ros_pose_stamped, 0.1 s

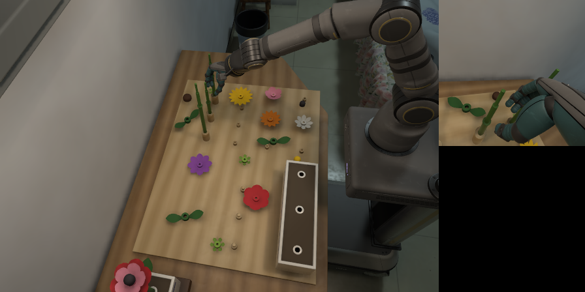R 603 -55 159, 25 23 -94, 67 -74 0, 29, tips 13 19 104, 18 61 105, 3 60 105. Base. Camera 411 587 878, 16 -51 -85, -98 -18 -7
pose: {position: {x: 0.6030, y: -0.0553, z: 0.1588}, orientation: {x: -0.919, y: -0.353, z: -0.161, w: 0.062}}
gripper: {position: 0.0294}
thumb: {thumb_x: 0.0127, thumb_y: 0.0185, thumb_z: 0.1042}
index: {index_x: 0.0177, index_y: 0.0607, index_z: 0.1053}
middle: {middle_x: 0.0035, middle_y: 0.0604, middle_z: 0.1052}
base: {forward: 0.0000, left: 0.0000, turn_left: 0.000}

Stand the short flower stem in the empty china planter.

pose: {position: {x: 0.6049, y: -0.0542, z: 0.1535}, orientation: {x: -0.921, y: -0.349, z: -0.161, w: 0.061}}
gripper: {position: 0.0298}
thumb: {thumb_x: 0.0128, thumb_y: 0.0182, thumb_z: 0.1042}
index: {index_x: 0.0177, index_y: 0.0609, index_z: 0.1053}
middle: {middle_x: 0.0035, middle_y: 0.0606, middle_z: 0.1052}
base: {forward: -0.0001, left: 0.0000, turn_left: 0.000}
